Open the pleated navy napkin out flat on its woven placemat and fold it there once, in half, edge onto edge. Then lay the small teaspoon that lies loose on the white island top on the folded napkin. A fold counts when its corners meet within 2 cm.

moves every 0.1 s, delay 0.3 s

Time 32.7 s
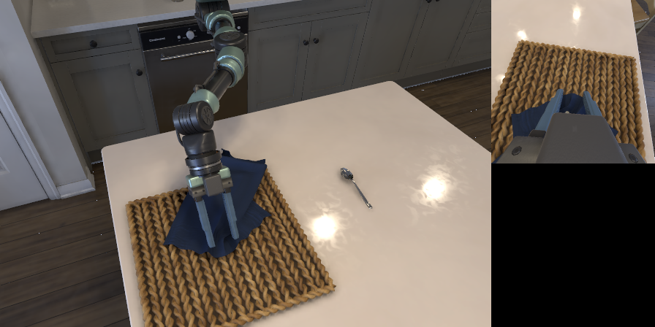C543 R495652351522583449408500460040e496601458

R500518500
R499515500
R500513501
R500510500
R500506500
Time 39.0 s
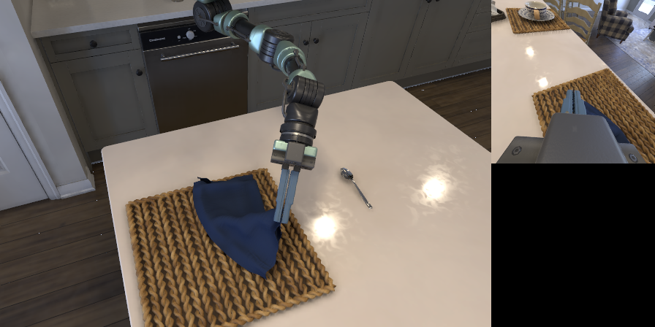C543 R523634349482562424402491516002e525605471

R515539507505492500500
R510533505503494500500
R511522504502494500500
R513511503501495501500
R509505502500497501500
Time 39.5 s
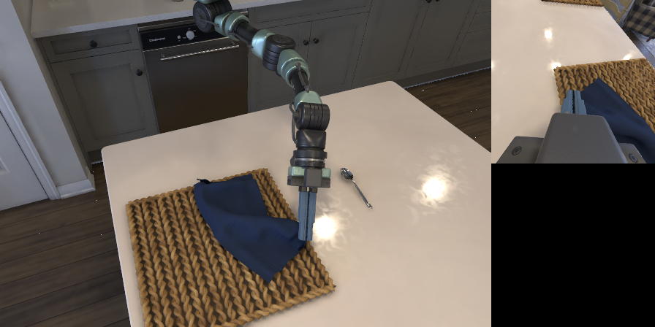C543 R537655354495571430401489496002e527610473

hold
hold
hold
hold
R500500500500500500517
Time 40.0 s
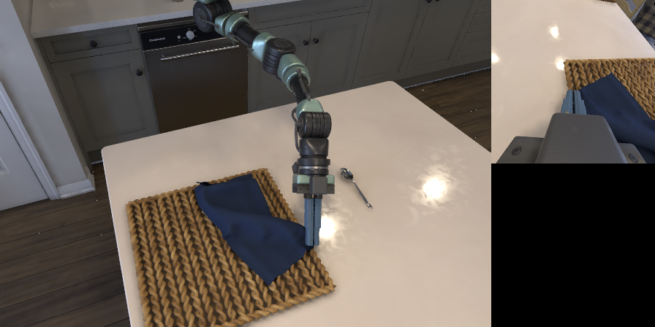C543 R541660355499571430401488490002e528613474

hold
hold
hold
R499498501
R499489507
R499481514501501499503e518487517
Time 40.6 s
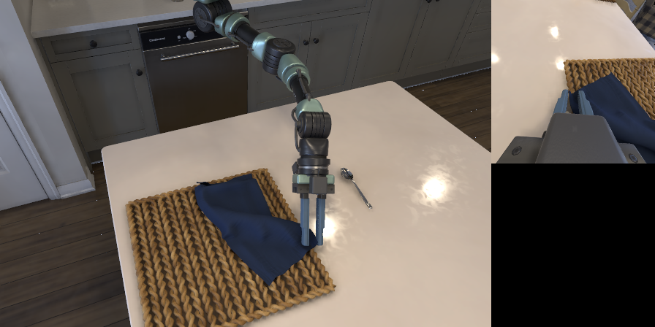C543 R541660355499571430401488490019e528613474

R496479520503505498500
R491481522505510496506
R486484525507514494500
R482486528509517493504
R479485532511521492500e506482509
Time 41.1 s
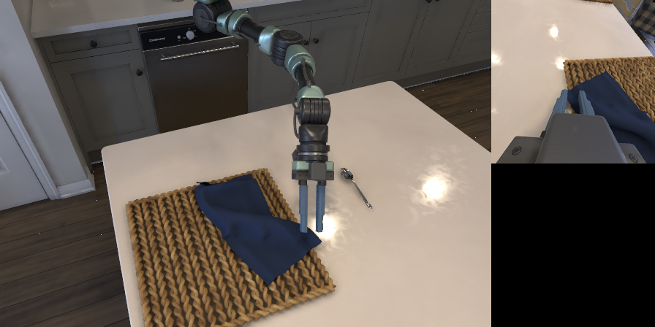C543 R540653361498573431401490493022e534608479

R477485535512524491500e504480507
R477492533512525490500
R478500530513525490503
R479505527513525490500
R480507525513525490500
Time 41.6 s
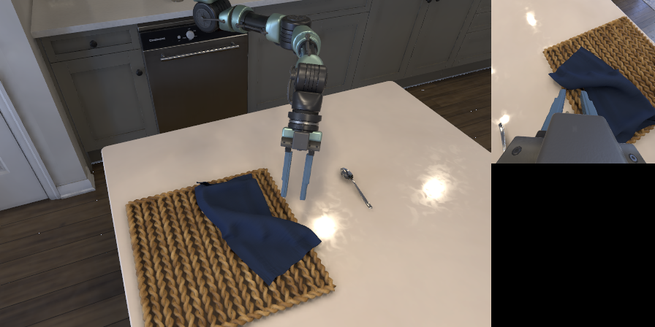C543 R530645377488584448404503527029e539600485

R480508525513525490500e490491491
R481508525513524490503
R483507523512522491500
R485506520510520492500
R488505517508517493500
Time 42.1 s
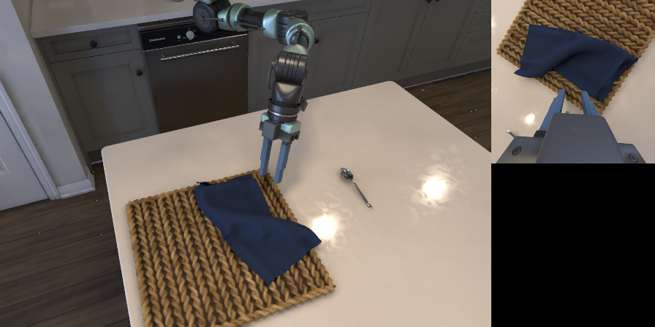C543 R518647393488596476429508570032e535595482

R490504514507513495500
R493503510505509496500
R496502506504506497500
R498501503502503499500
hold
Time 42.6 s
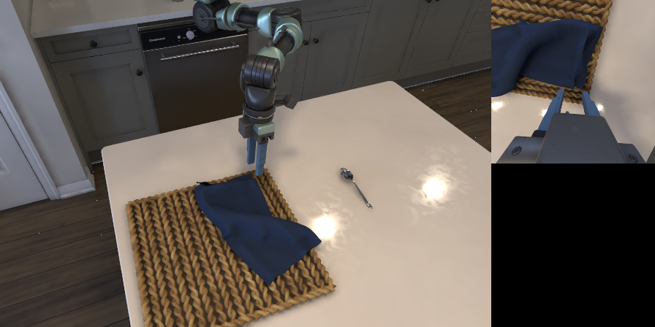C543 R510650404498600498461501592035e531593478

R500500500500500500500
R500500500
R500502500500500500504
R499510499e500502500
R499519499e500506498
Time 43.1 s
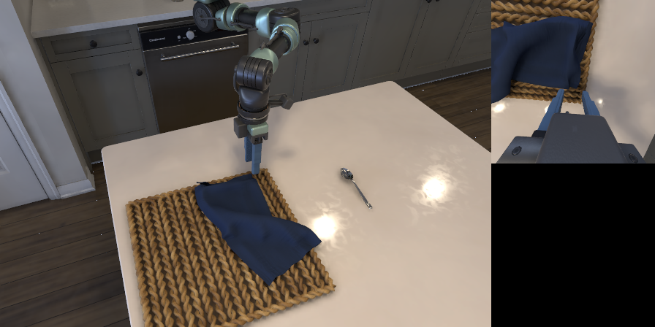C543 R509650405500600500465500594035e530593477

R498521499e501509499
R499519499
R500516500
R500513500
R500508500
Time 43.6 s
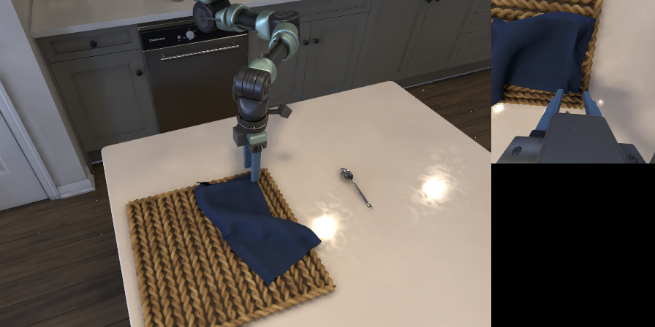C543 R509657405500600500465500594039e530595477

hold
hold
hold
hold
hold
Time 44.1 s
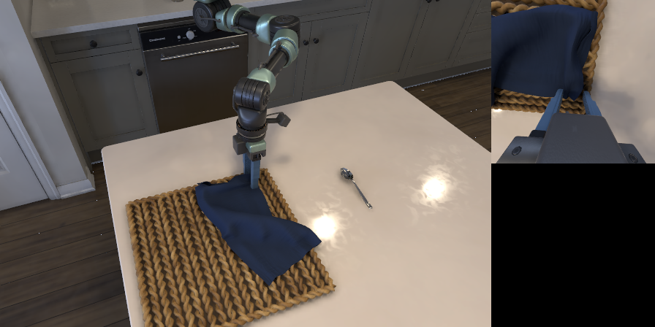C543 R509662405500600500465500594039e531598477

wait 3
R499503500501500500493
R498503500
R497503500
R498503500501501500493
hold
R499503501501500501493
hold
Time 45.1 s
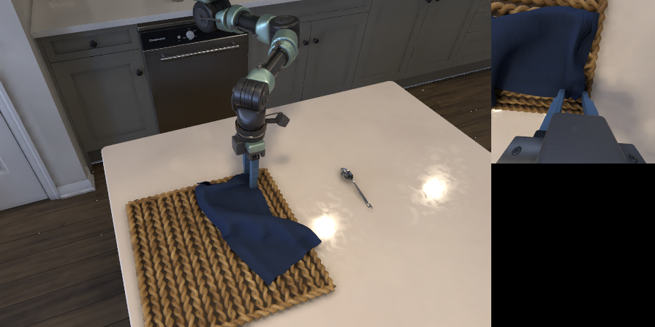C543 R508662404501600500465501594026e530598476

R500503501501500500493
hold
R500503501501500500495
hold
R500503501500500500497
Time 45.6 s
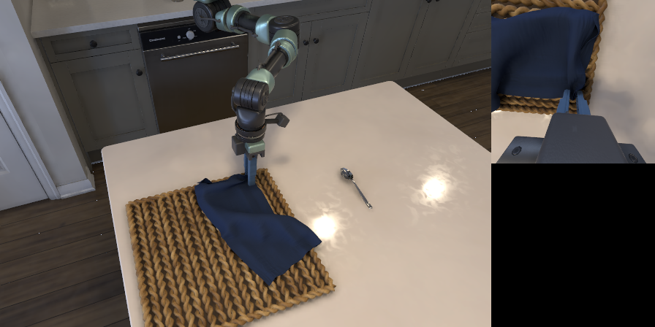C543 R508662404500600500465500594012e530598476

hold
hold
R498498507
R495494514
R493494519
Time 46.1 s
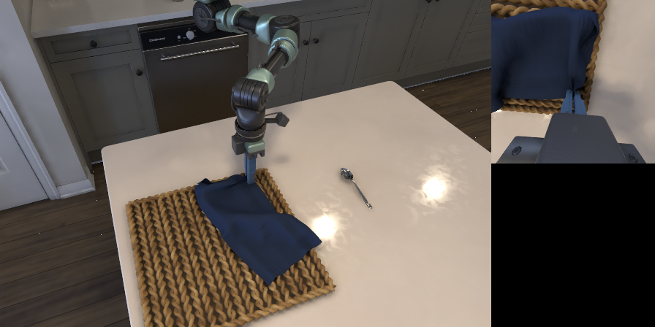C543 R508662404501600499465501594003e531598476

R492497523
R491499525
R491500524e511497514
R493502520e508496511
R494504517e506500508
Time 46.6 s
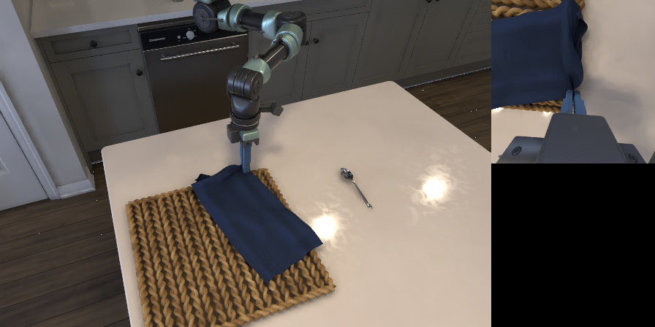C543 R505660414501600499465501594003e535597482

R496506513e506502508
R497507510e504502505
R498505506501500501500
hold
hold
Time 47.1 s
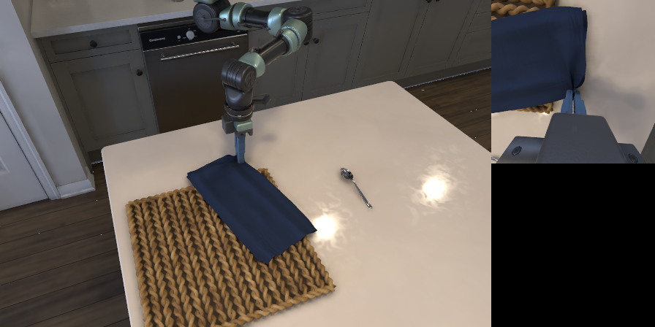C543 R502662424501600500465501594003e540596488

hold
hold
R500500500500500500514
hold
hold
hold
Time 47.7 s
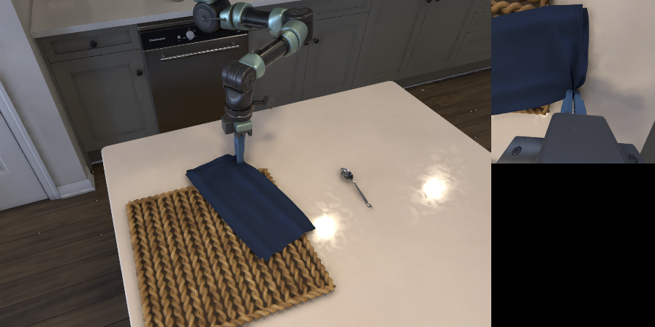C543 R501663425500600501465499594003e541597488

R500493500
R500480499
R501472496498498500500
R501473490496495502500
R502478482494490504497e499490502
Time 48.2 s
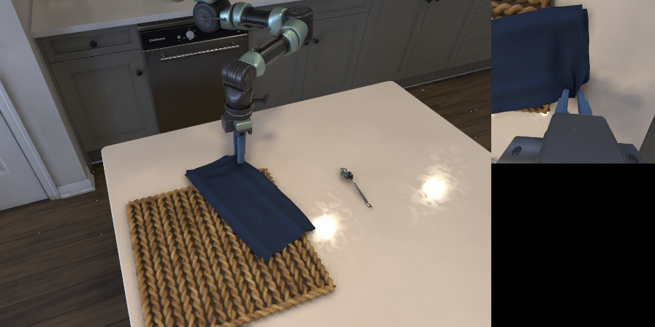C543 R501661425500600501465499594017e541597488

R503486473491485506500
R503490466487482507500
R505490460485479508500
R506489457484477509497e502504502
R506489456483476509500
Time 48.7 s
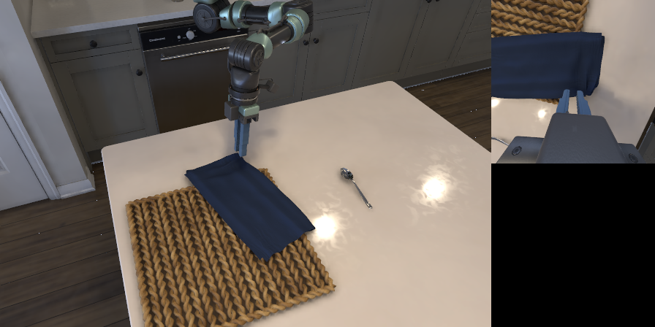C543 R502649415494599488448507585014e540592489

R506493455483475509500
R504501453483476510500
R503508452483476510497e495515490
R502512451483476509500e491514486
R502514453484477508500
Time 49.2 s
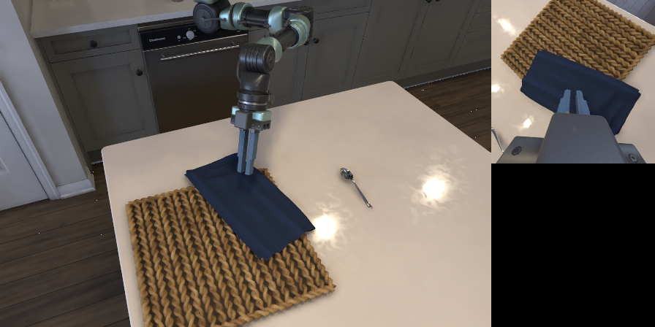C543 R505644390491589454414516549011e541596489

R502514456485478508500
R502512462487481508497
R502510469489485506500
R502507477491488504500
R501506484494491503500
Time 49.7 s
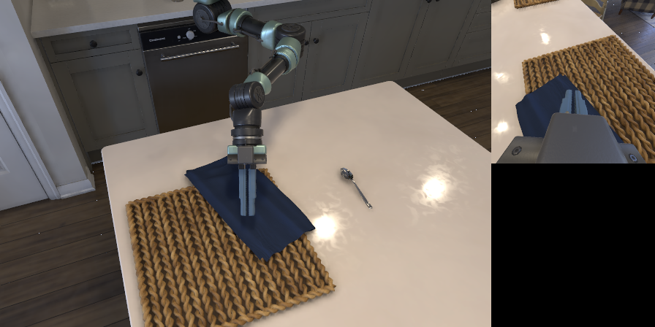C543 R507651365503571429400507504000e535605480

R500503490496495502500
R500501496498498500500
hold
hold
R500508497e497501498
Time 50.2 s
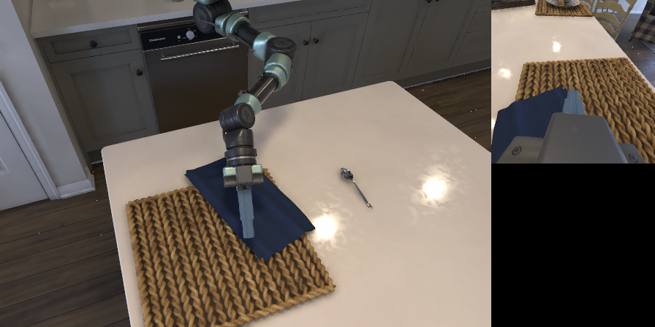C543 R507653355511562422401500486000e528612474

R501514493499500500500e495505497
R501514494e495507496
R501511497499500500500e497508498
R500509499e499505500
R500508500
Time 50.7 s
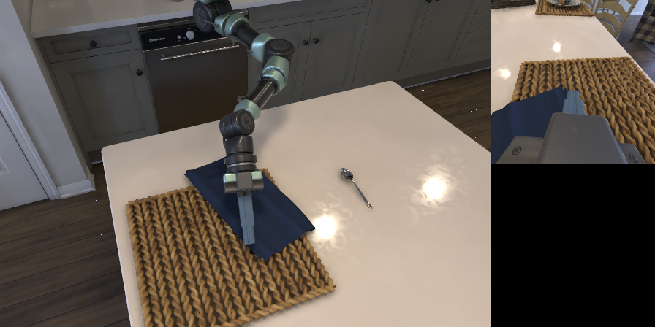C543 R508658353511561422401500486000e527613473

R500504500
R500503500
hold
hold
R499503496
R499503492
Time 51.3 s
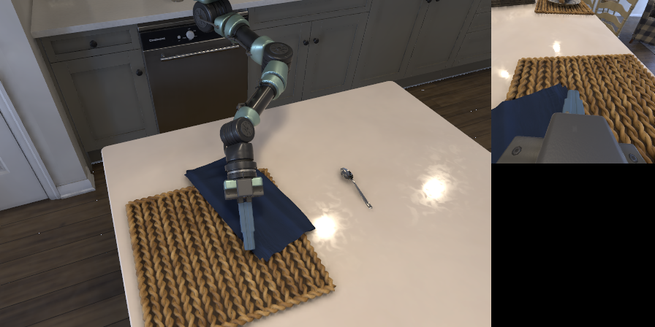C543 R508661352511560421401500486000e526616473

R498503490
R498503491
R499503494
hold
hold
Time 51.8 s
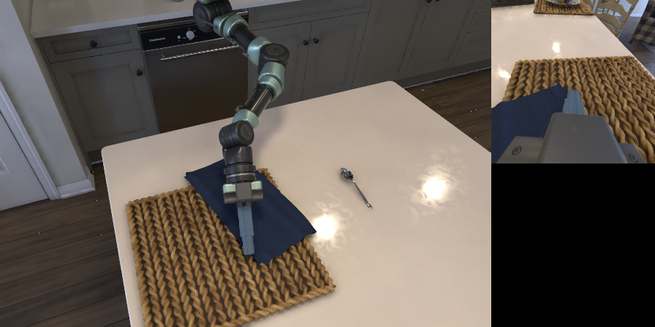C543 R507661349511560421401500486000e523616471

hold
R499503491
R497503482
R496503479
R496503480
R497503481
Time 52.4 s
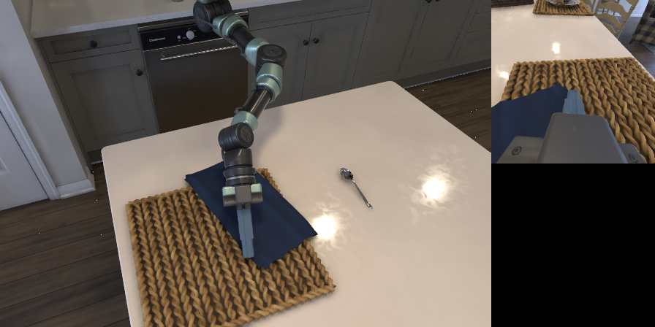C543 R507661347511560421401500486000e521616469

R497503483
R498503490
hold
hold
hold
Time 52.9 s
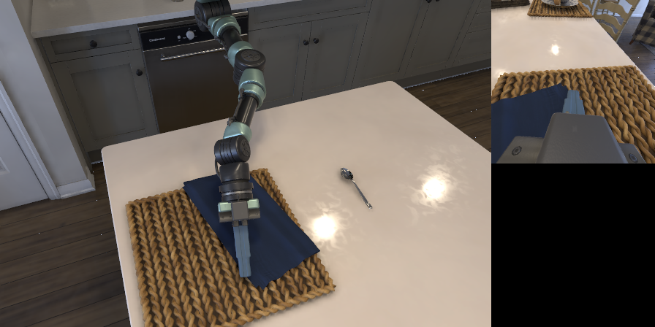C543 R505661336511560421401500486000e506615461

R500492502
R498482506
R493479514503498501500
R486484524506496502500e519482506
R479489532509493503500
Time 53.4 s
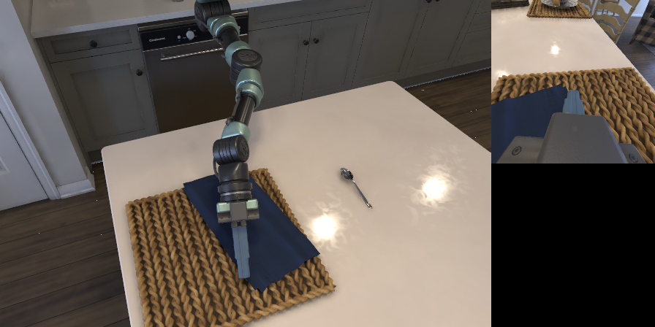C543 R505658336511560421401500486000e505615461

R474494539511492504500
R472495542512492504500
R472495543513491504500
R471498542512491504500e498488499
R471501541512492504500e497490499
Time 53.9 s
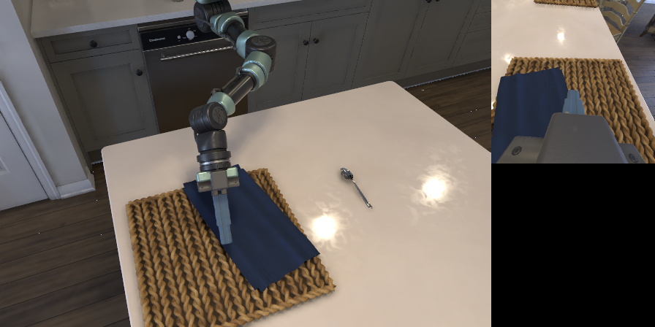C543 R493651355517573434404498473000e515606465

R472506540512492504500e495494498
R472509539512492505500e494499497
R473510538511492504500e493501496
R475510535510493503500e492501496
R480508528508495503500
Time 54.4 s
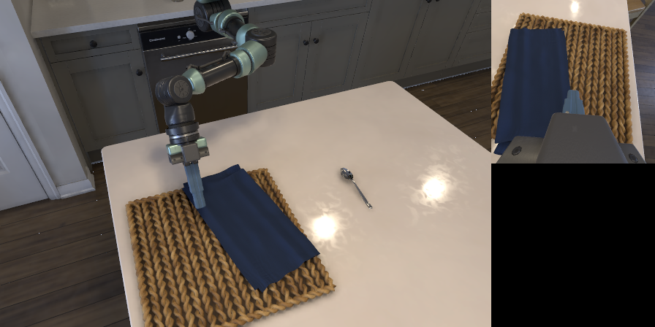C543 R479652375520586452409498459000e514602465

R486505520506496502500
R492502510504498501500
hold
hold
hold
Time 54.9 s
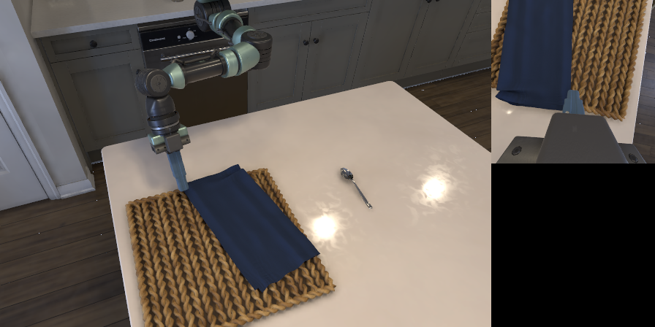C543 R468656391519592467414500450000e511603463

R501508500
R502516499
R501516499
R501511500
R500506501
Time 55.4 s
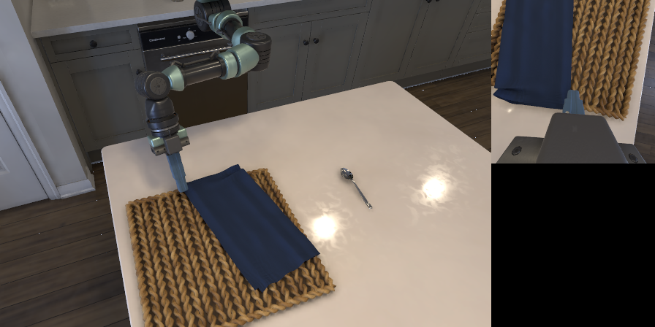C543 R468658391519593468414501450000e511604463

R500502502
R500503504
R500503506
R500502507
R500503507
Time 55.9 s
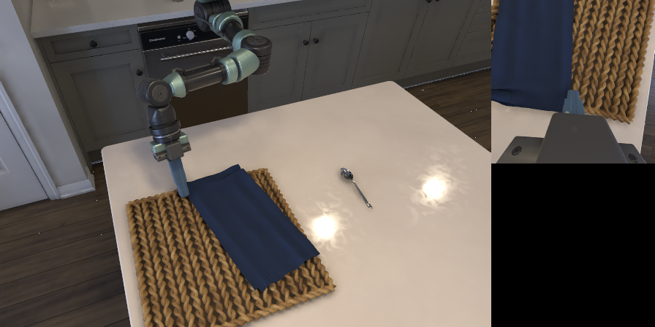C543 R469662391519593468413501450000e511606463

hold
hold
hold
hold
R501491501e502492501
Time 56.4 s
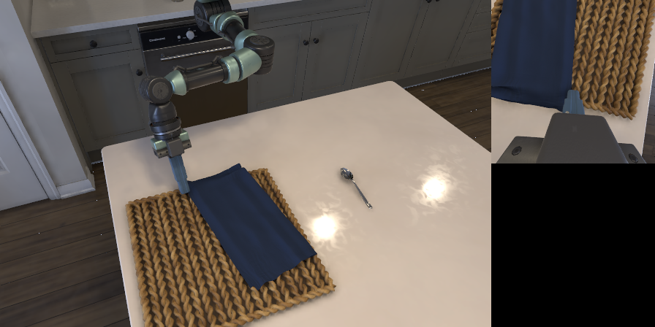C543 R469662394519593467413500450000e513607464

R505481501500500501509e504487502
R517479501e511488506
R527484502500500500507
R527488502
R520492501
R511496500
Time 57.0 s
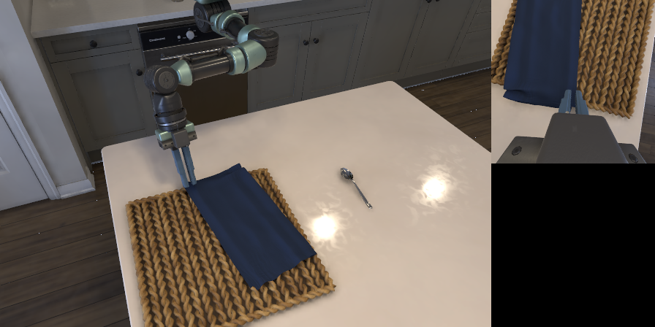C543 R474655394519593467414500450012e516603465

hold
hold
hold
R512501501501500500519
R526500501501501500500
R537500501500502500500
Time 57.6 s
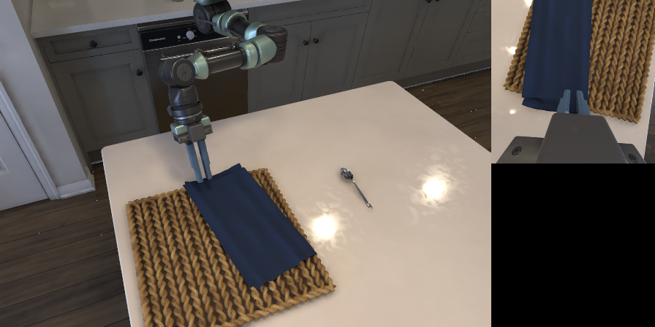C543 R481652395519593467413500450012e521601469

R543500502500503500500e523501519
R547499502500503500500e523500521
R548499502500503500500e521500521
R548500502501503501500
R548499502501503500500
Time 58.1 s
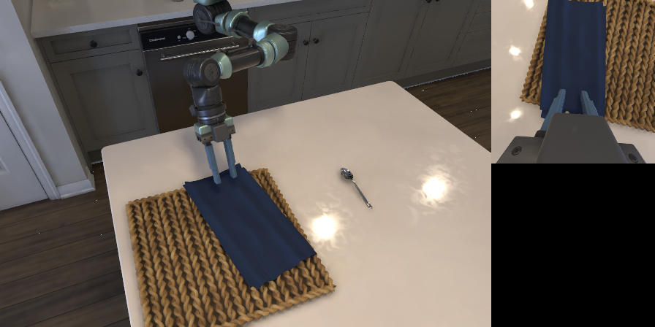C543 R496652395518593468412500452031e530602475

R548500502500503500500
R548500502500503500500e512501516
R548500502501503500500e509499513
R548499502501503500500e507499511
R548500502500503500500
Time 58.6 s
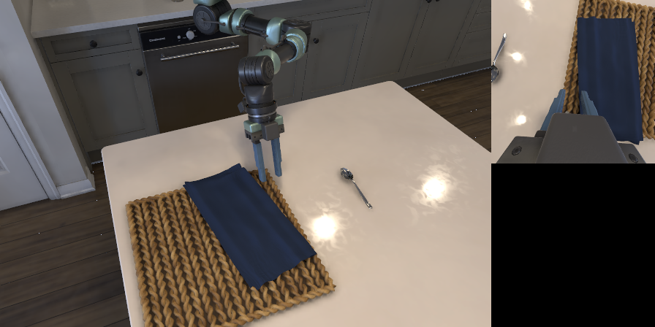C543 R526651396515593467409500458031e541604488

R548499502500503500500
R548499502500502500500
R547500502500503499500
R545500502500503499500
R541500501501502500500
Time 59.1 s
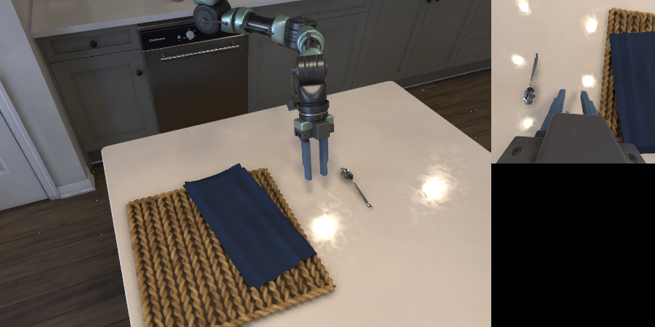C543 R550651397513594468407500463031e544604492

R532500501500502500500
R522500501
R512499501
hold
hold
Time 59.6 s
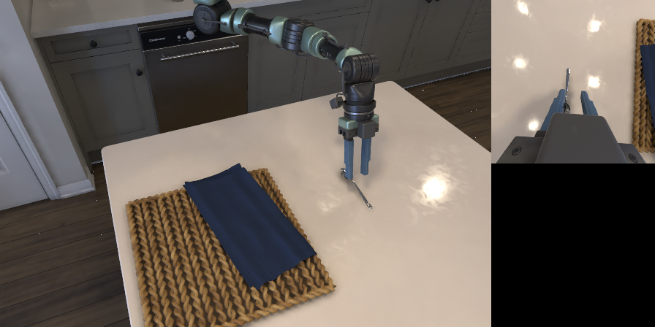C543 R573651398510594468405499468031e541604489

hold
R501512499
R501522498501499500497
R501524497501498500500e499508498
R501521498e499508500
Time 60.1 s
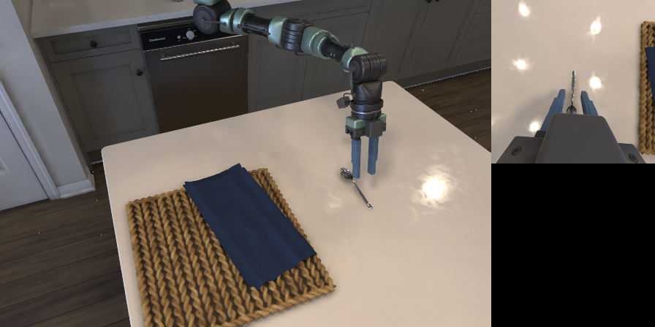C543 R576651398511594467405500468031e541604488

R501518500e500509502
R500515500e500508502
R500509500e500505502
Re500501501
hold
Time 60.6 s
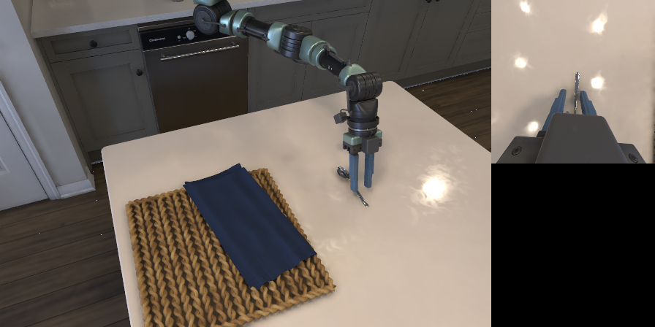C543 R577663398512594468406500466028e540610487

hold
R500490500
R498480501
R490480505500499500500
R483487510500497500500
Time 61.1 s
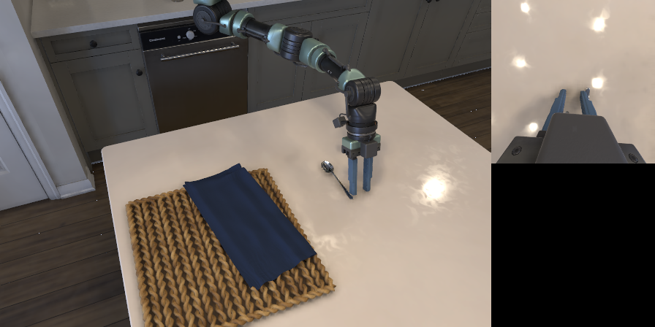C543 R577665398512594468406500466028e540610487

R478495514500496500500
R477501515500496500500e513500523
R484508509
R492514504
R497518501500500501500
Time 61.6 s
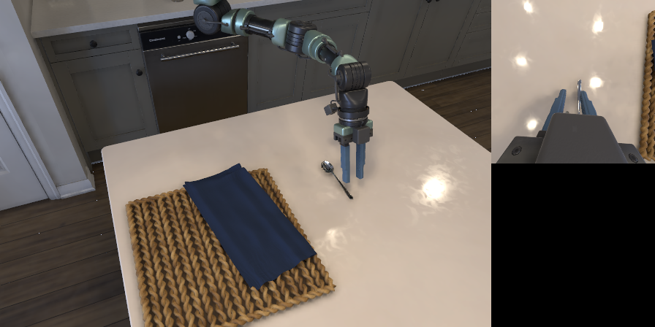C543 R570657402513594469407501463028e545608494

R500517500
R500509500
hold
hold
hold
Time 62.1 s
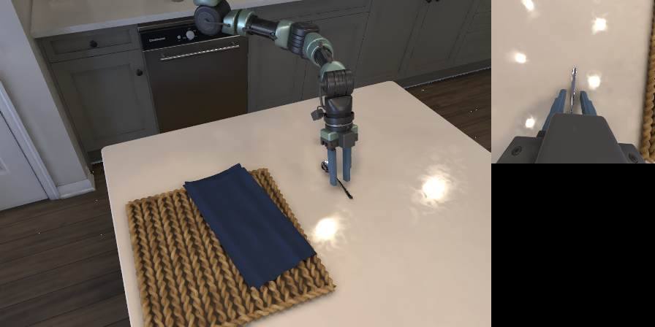C543 R566665404514594469408500461028e547612499

R501500500500500500493
hold
R500500500500500500493
hold
R500500500500500500494
hold
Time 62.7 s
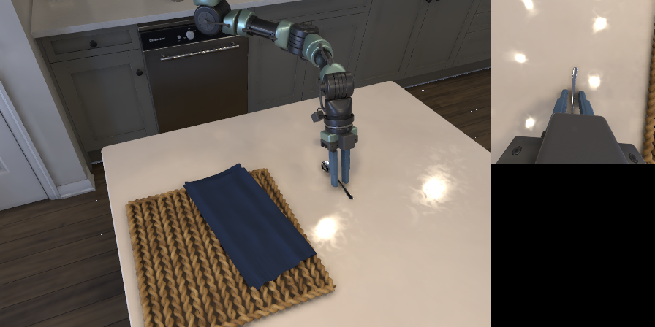C543 R566665404514594469408500461015e547612499

R500500500500500500497
hold
hold
hold
hold
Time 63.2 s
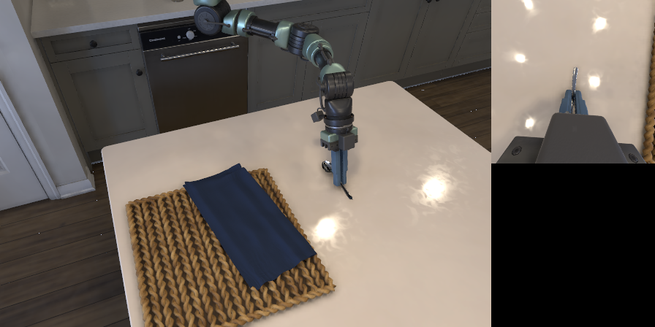C543 R566665404513594469408500461006e547612499

hold
R500486500
R499472499
R492466496
R484468491500499500500
R471480483500498500500e491484484
R460493477500497500500
R454499475500497500500
